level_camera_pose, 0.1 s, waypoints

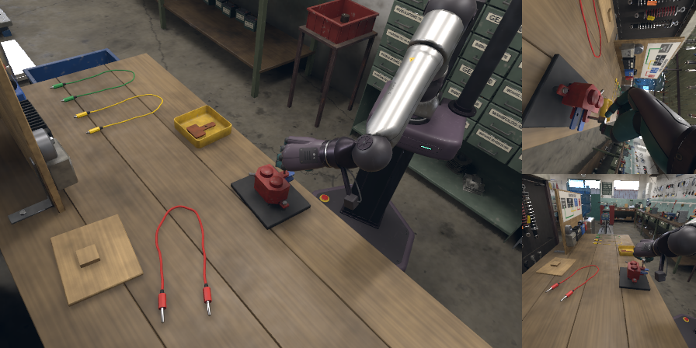R 122 622 670, -15 68 72, -98 -2 -18, 6, tips 16 32 125, 15 61 126, 7 45 63, -10 43 57, -22 42 51. Base. Camera 741, 7 71 71, 100 -9 0
R531655418485568572402498482006t500500500i500500500m500500500r500500500l500500500 B500500500

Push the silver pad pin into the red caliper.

R532652418494583556400496495012t500496500i499505500m500499507r500498505l501497504
